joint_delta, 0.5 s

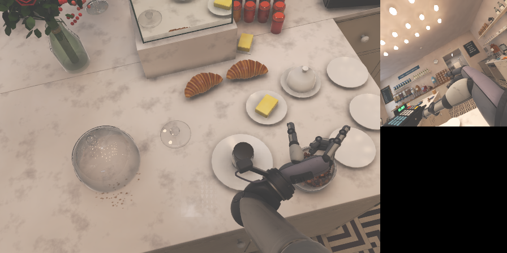R joints 160 -11 -19 131 96 93 39, 311 -413 320, 24 -97 5, -91 -21 36, 61, tips 13 -11 103, 13 89 104, 5 37 67, -9 34 60. Torso joints 741. Camera 327 -72 847, 33 -37 -87, -84 -54 -9

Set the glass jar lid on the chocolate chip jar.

R490509518497483476503476t500518502i500484502m500500496r500500496
